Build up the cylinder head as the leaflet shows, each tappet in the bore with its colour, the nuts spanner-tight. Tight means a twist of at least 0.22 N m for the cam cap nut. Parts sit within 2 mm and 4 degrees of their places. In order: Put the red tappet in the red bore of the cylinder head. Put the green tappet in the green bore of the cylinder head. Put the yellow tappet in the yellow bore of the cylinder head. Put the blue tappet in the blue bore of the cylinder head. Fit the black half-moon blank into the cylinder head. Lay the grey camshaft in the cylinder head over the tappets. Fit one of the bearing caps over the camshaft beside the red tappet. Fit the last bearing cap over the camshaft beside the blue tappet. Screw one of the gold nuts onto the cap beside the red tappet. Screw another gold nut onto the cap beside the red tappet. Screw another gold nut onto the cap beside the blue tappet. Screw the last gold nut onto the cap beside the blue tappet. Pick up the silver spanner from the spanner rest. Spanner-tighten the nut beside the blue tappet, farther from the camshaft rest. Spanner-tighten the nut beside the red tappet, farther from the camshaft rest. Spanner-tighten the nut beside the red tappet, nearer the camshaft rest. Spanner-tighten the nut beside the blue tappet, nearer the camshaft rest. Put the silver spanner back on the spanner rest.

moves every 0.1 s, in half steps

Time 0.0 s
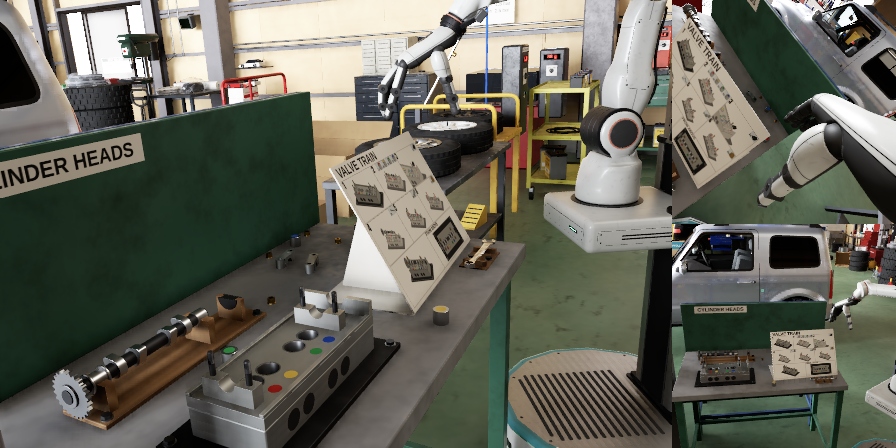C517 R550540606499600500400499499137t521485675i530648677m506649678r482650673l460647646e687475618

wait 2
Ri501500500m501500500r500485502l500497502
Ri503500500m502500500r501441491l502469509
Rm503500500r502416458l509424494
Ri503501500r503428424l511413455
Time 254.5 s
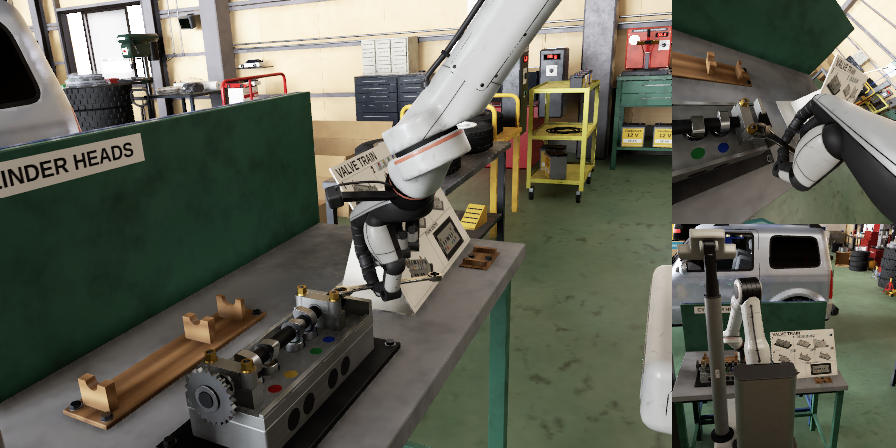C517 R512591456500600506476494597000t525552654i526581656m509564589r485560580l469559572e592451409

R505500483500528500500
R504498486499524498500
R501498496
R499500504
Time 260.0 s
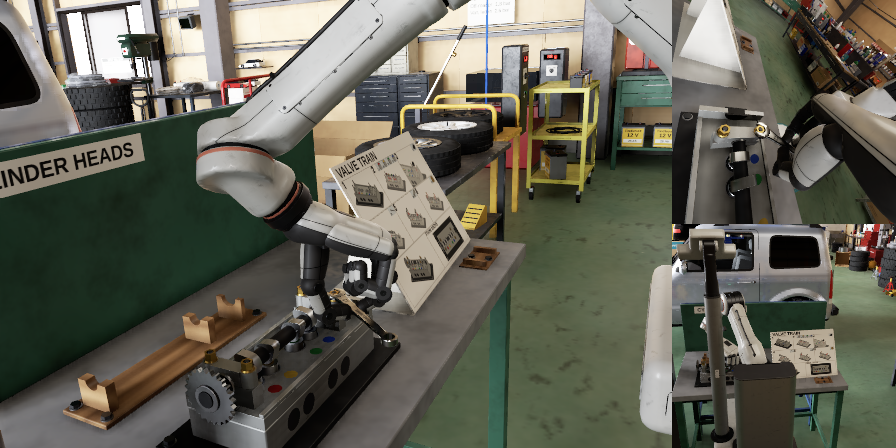C517 R502591436505600500590496543000t525552653i526582656m509564589r486561579l469559572e558473409

R505498502500496500500
R507498502500496500500
R506496498500502500500
R502496495500508500500
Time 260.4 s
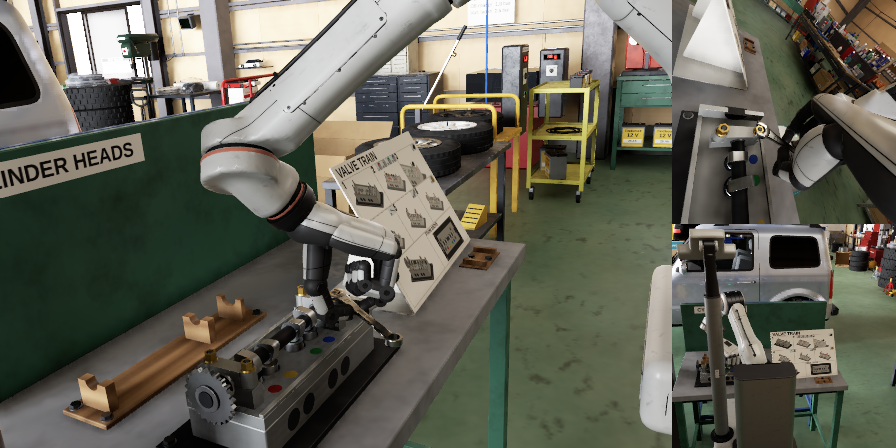C517 R502591436505600500590496544000t525552653i526582656m509564589r486561579l469559572e558472409

R505498496500502500500
R510500499500494500500
R509498497500498500500
R506496494500504500500
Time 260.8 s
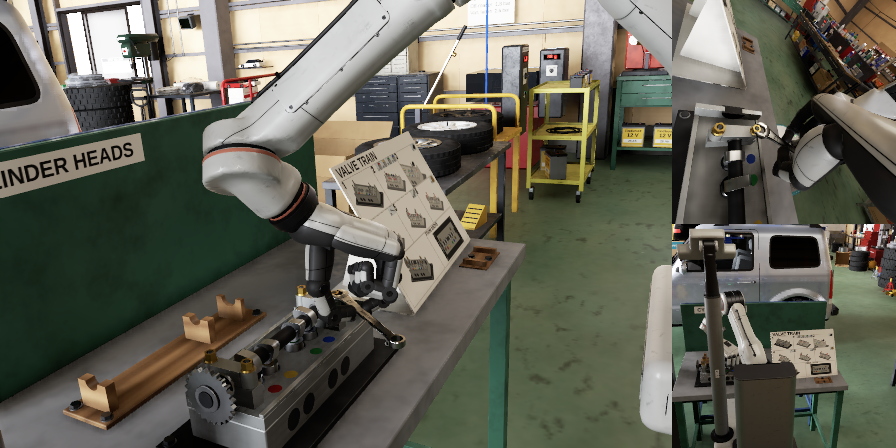C517 R503591435505600500590495544000t525552653i526582656m509564589r486561579l469559572e559472408

R506498494500504500500
R512498492
R514496491500498500500
R512496492
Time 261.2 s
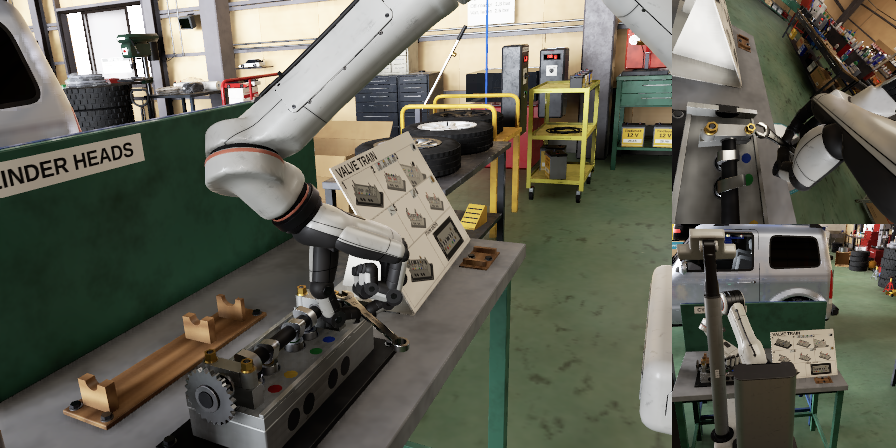C517 R505591433505600500590495543000t525552653i526581656m509564589r486561579l469559572e559471408

R509496495
hold
R503498501
hold
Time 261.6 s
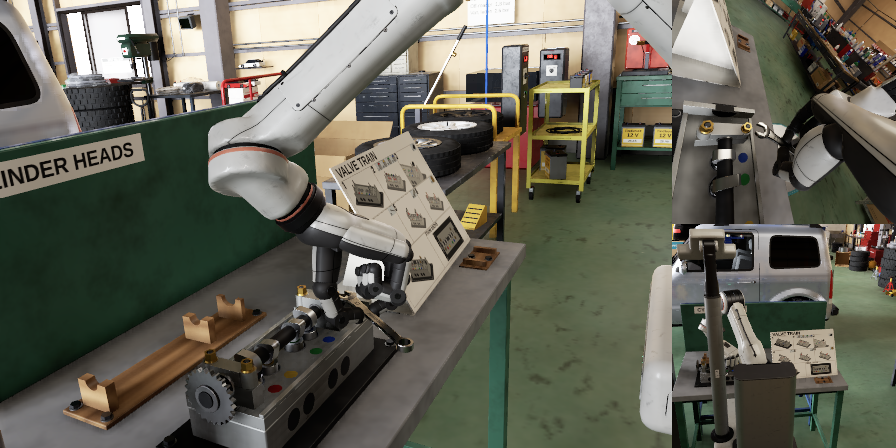C517 R506591432505600500590495543000t525552653i526581656m509564589r486561579l469559572e560470407

hold
hold
R499486498500496500500
R495478498500492500500
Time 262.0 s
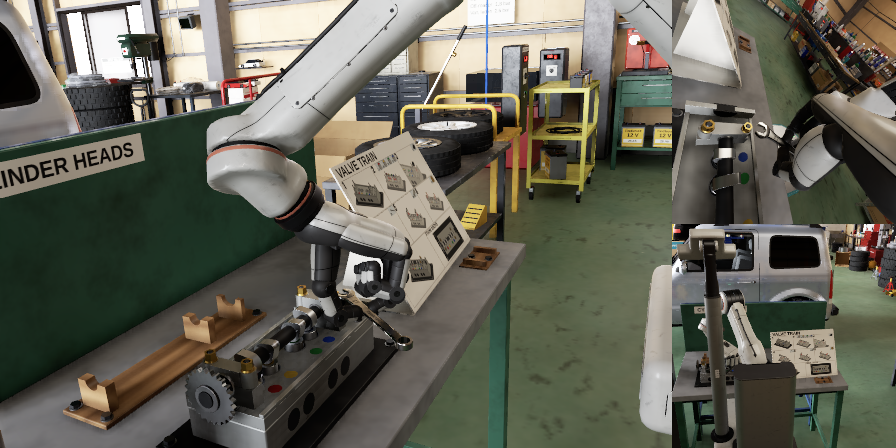C517 R505589432505600500589495545000t525552653i526581656m509564589r486561579l469559572e560470407

R487478492500482500500
R480488486500470500500
R474492481500458500500
R476496479500450500500
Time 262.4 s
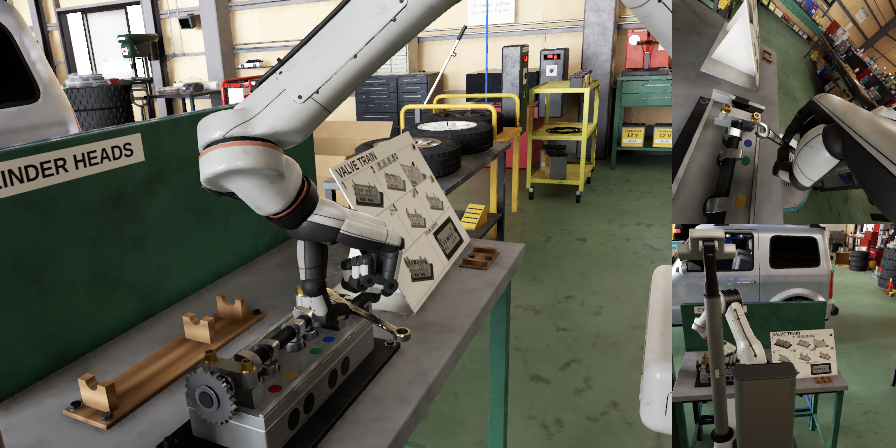C517 R500587429506600501575495566000t525552653i526581656m509564589r486561579l469559572e562469403

R477498478500446500500
R483502481500444500500
R485504482499446503500
R487504481499446503500
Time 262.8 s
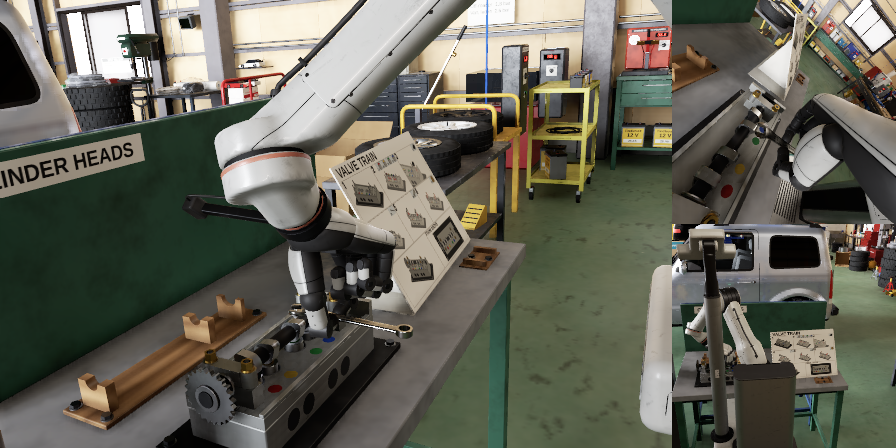C517 R496588425505600503546495589000t525552653i526581656m509564589r486561579l469559572e566465398

R487504481500444500500
R488504483500446500500
R488502485500446500500
R490502484500446500500
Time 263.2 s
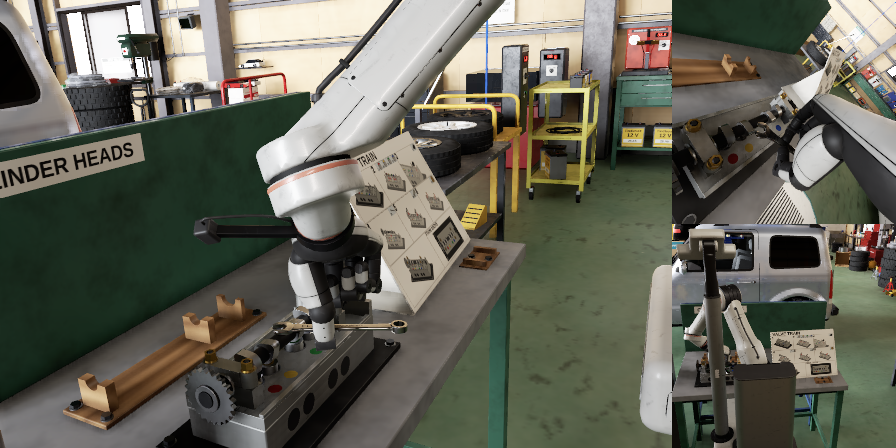C517 R492590421505600505500495600000t525552653i526581656m509564589r486561579l469559572e572461396

R488502483499446503500
R486500486499448503500
R485498486498448501500
R483498489500454500500
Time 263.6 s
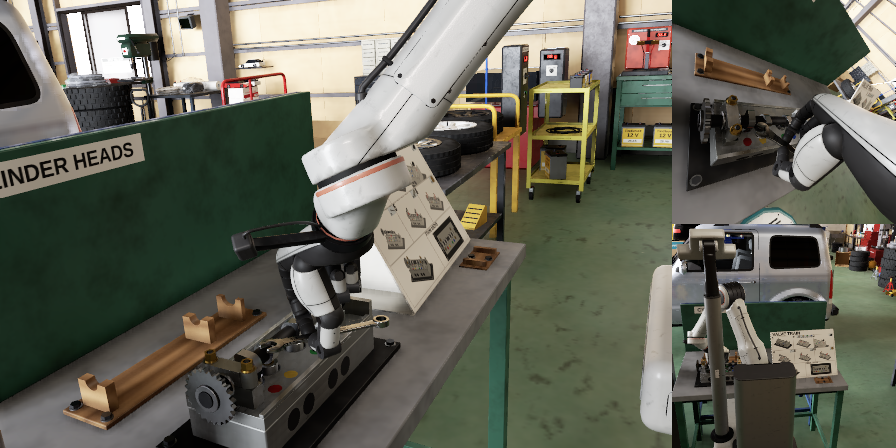C517 R488590417503600506461495592000t525552653i526581656m509564589r486561579l469559572e578457396

R487498492501466502500
R490500495499478503500
R496498499499490503500
hold
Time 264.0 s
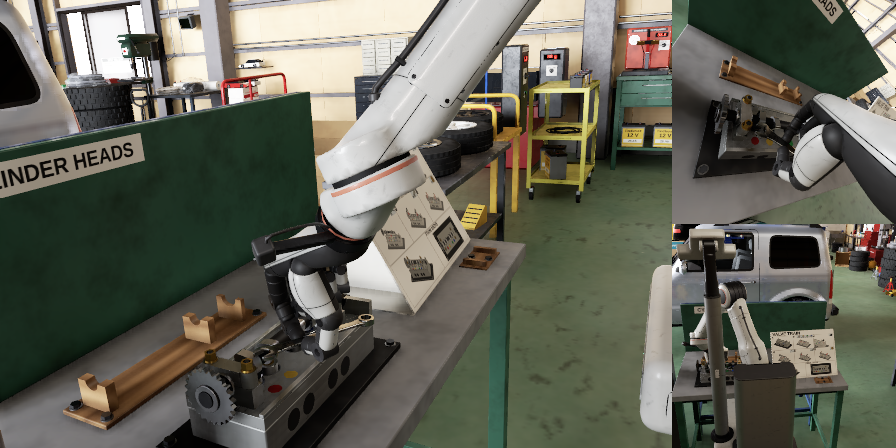C517 R486590416501600507447495585000t525552653i526581656m509564589r486561579l469559572e580456397

hold
hold
R503498503500500500500
hold
R503498501
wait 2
R498500501
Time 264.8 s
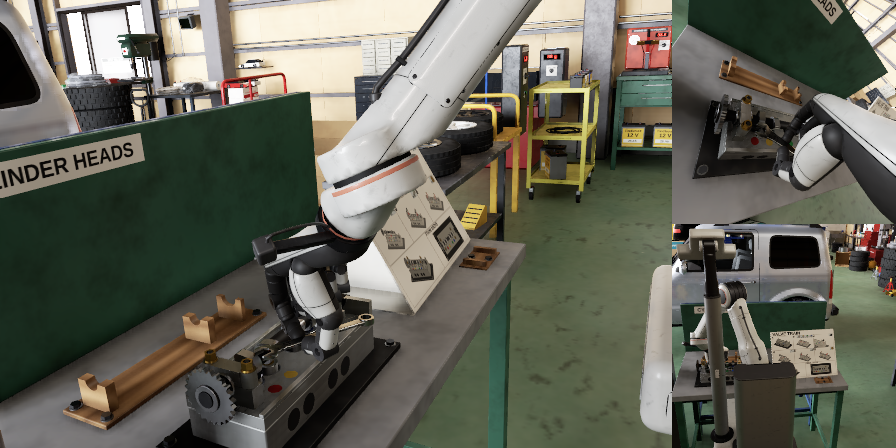C517 R486590416501600507448495585000t525552653i526581656m509564589r486561579l469559572e581456397

R496502499499500498500
R495502498
R495498498
R497498497
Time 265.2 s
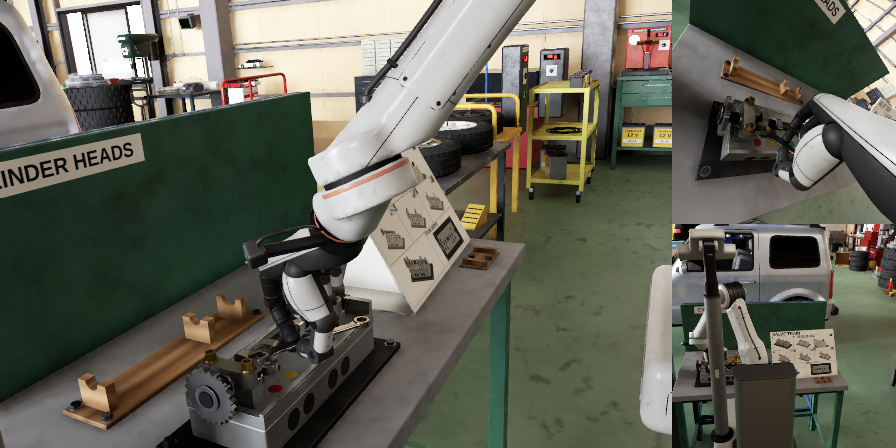C517 R484591416502600506448495585000t525552653i526581656m509564589r486561579l469559572e579457397

R497498499
R499498498
R501498497498502501500
R504498494498504501500
